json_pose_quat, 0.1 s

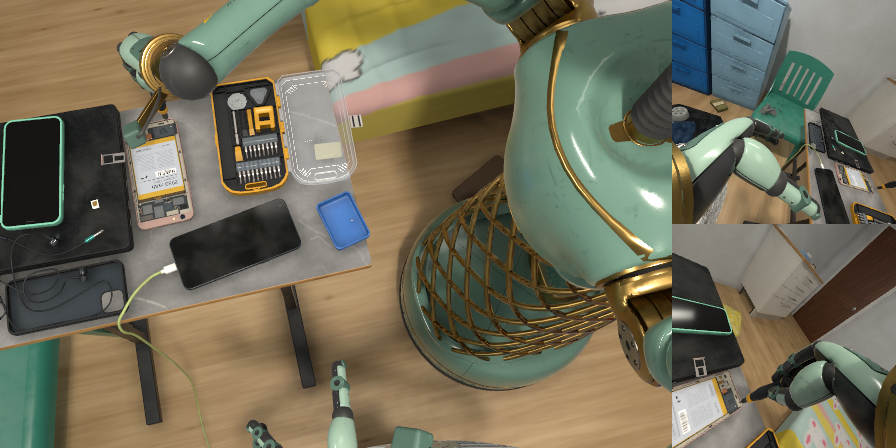R 525 -248 124, 6 -8 -100, 44 -89 10, 5, tips 13 30 104, 20 48 105, 5 49 105. L 425 166 212, 19 -87 -45, -88 -35 32, 81, tips 13 10 103, 18 -89 104, 3 -89 105. Camera 398 200 853, -7 -29 -95, -97 22 0
{"right": {"position": [0.525, -0.248, 0.124], "rotation": [0.045, 0.973, 0.227, 0.022], "gripper": 0.005, "thumb": [0.013, 0.030, 0.104], "index": [0.020, 0.048, 0.105], "middle": [0.005, 0.049, 0.105]}, "left": {"position": [0.425, 0.166, 0.212], "rotation": [0.399, 0.748, -0.407, 0.341], "gripper": 0.081, "thumb": [0.013, 0.010, 0.103], "index": [0.018, -0.089, 0.104], "middle": [0.003, -0.089, 0.105]}}

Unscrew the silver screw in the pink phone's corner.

{"right": {"position": [0.525, -0.248, 0.122], "rotation": [0.042, 0.976, 0.210, 0.020], "gripper": 0.000, "thumb": [0.012, 0.039, 0.101], "index": [0.019, 0.045, 0.104], "middle": [0.005, 0.044, 0.103]}}
